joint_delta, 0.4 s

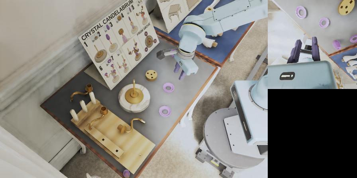R joints -1 17 -6 107 -3 58 133, 531 -2 201, 14 12 -98, 35 -93 -7, 31. Torso joints 425. Camera 708 526 878, 0 -55 -84, -100 1 -1

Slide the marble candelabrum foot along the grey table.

R451616452355530423659499
